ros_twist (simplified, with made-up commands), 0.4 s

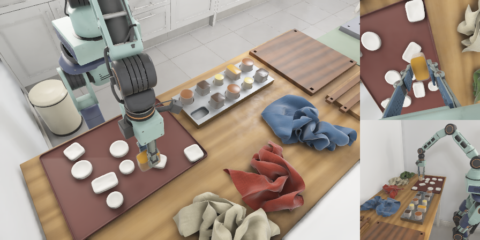R 562 -113 101, 2 0 -100, 100 -7 2, 37. Base. Camera 868 -256 669, -48 40 -78, 62 79 2

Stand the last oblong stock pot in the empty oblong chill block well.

twist: {linear: {x: -0.064, y: 0.239, z: 0.010}, angular: {x: -0.01, y: 0.00, z: 0.03}}
gripper: {position: 0.000}
cmd_vel: {linear: {x: 0.000, y: 0.000}, angular: {z: 0.000}}
